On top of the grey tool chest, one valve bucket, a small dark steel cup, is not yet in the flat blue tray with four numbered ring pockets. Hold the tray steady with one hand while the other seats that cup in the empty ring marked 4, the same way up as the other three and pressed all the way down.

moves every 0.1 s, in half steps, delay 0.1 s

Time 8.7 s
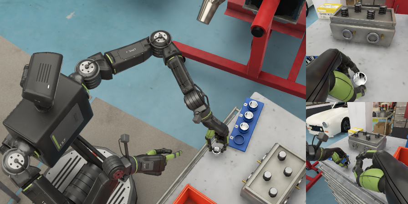C561 R489909426530572562594487469000t533578595i529609621m506540564r490538559l478538554e409930364 L540937442491583445401499516015t515474624i515431625m506456568r490460561l479461555e485901542

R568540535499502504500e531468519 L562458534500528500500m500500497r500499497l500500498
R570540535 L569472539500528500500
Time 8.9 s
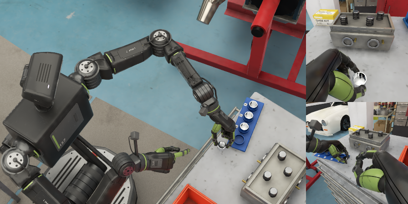C561 R497913430529573562594489469000t533578595i529609621m506540564r490538559l478538554e411924363 L546932445485583446403500526015t515474624i515431625m506456567r490460559l479461554e485899541

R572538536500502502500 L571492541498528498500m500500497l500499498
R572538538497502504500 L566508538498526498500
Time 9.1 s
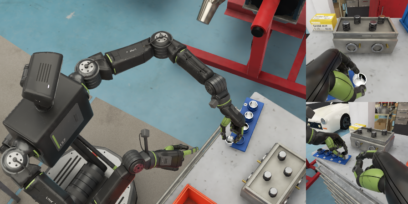C561 R505918433528573562594490469000t533578595i529609621m506540564r490538559l478538554e415923367 L554929450480583448407499536008t516469623i516436624m506456565r490459558l479461553e487899539

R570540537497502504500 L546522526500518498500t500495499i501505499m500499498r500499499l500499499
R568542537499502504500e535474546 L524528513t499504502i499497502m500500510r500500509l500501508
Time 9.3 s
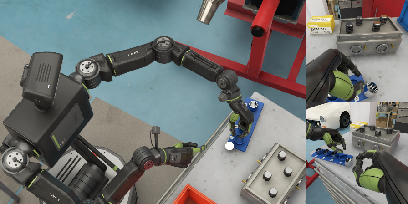C561 R513922437527575561595491469000t533578595i529609621m506540564r490538559l478538554e419922373 L561931454475582449410500544002t516465622i516440623m507456564r490459557l479460552e489901534

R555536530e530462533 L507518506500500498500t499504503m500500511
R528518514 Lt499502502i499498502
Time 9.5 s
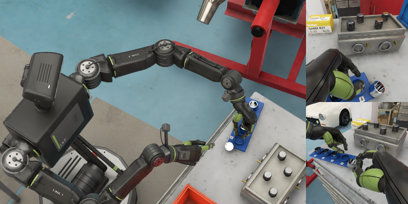C561 R520927441526575561595493468000t533578595i529609621m506540564r490538559l478538554e423920378 L563934455474583450411500546003t516466623i516439624m507457569r491460562l479461556e490902531

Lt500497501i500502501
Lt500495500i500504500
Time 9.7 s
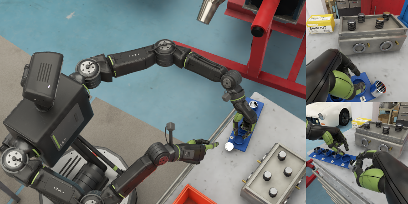C561 R522928442526575560595493468000t533578595i529609621m506540564r490538559l478538554e425917380 L563934455475583450411500545006t515468624i515437625m507457574r490460566l478461559e490902531

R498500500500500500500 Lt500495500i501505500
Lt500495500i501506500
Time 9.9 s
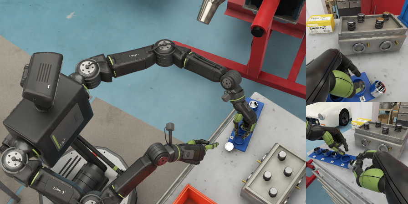C561 R522928442526575561594493468000t533578595i529609621m506540564r490538559l478538554e425917380 L563934455475583450411500545001t515464624i516440625m507456574r490459566l478461560e490902531

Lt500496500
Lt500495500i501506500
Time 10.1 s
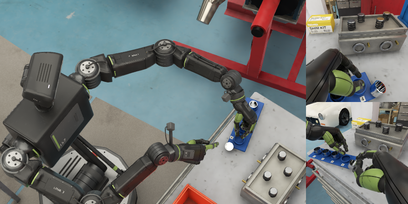C561 R522928442526575560595493468000t533578595i529609621m506540564r490538559l478538554e425917380 L563934455475583450411500545000t515461625i516443626m507456574r490459566l478461560e490902531

L496498497t500508500i499496500
L491496494507500495500t500521500i499480499
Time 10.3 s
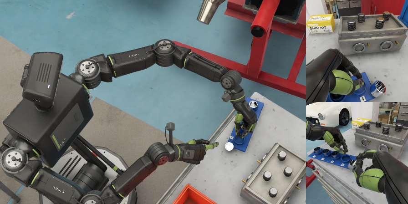C561 R522928442526575560595493468000t533578595i529609621m506540564r490538559l478538554e425917380 L563934455475583450411500545000t515459625i517446626m507456574r490459566l478461560e490902531

L486496489516500493500t500526499i499475499
L484494488518500492500t500519500
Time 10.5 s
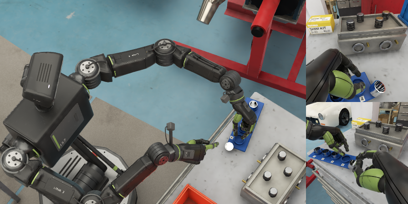C561 R522928442526575560594493468000t533578595i529609621m506540564r490538559l478538554e425917380 L562934454477585453411500545013t515473625i516434626m507456574r490459566l478461560e490902532

L482496486518500492500
L482496486518500492500t500503500
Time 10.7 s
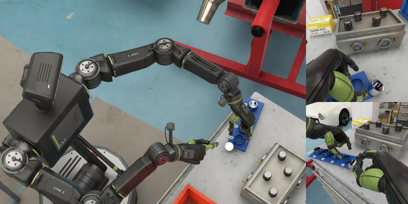C561 R522928442526575560594493468000t533578595i529609621m506540564r490538559l478538554e425917380 L561933453479589459411500545031t515485625i516422625m507456574r490459566l478461560e490900531

L482496486518500494500
L484496487518500494500
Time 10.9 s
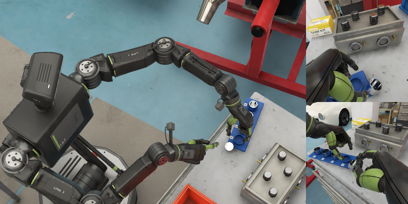C561 R522928442526575560594493468000t533578595i529609621m506540564r490538559l478538554e425917380 L559933452482592465411500545033t515486625i516421625m507456574r490459566l478461560e490899531

L484496487518500492500
L482498486518500492500
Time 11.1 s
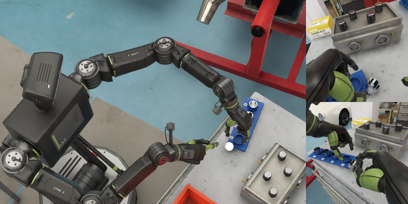C561 R522928442526575560594493468000t533578595i529609621m506540564r490538559l478538554e425917380 L558932451484594471410499545033t515486624i516420625m507456574r490459566l478461560e490897530

L482498486518500492500
L482500488518500492500
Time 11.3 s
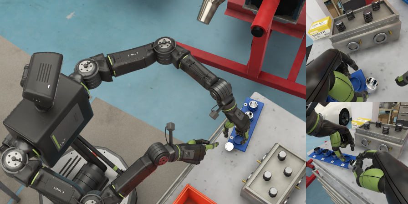C561 R522928442526575560594493468000t533578595i529609621m506540564r490538559l478538554e425917380 L557932450487597477410499544033t515486624i516420625m507456574r490459566l478461560e490896529

L482498488518500492500
L484502488518500494500
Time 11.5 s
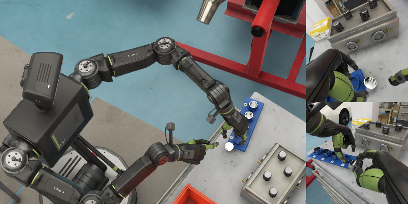C561 R522928442526575560594493468000t533578595i529609621m506540564r490538559l478538554e425917380 L555932449491598484410499544033t515486624i516420625m507456574r490459566l478461560e491894528

L484504487516502493500
L488508491511500496500
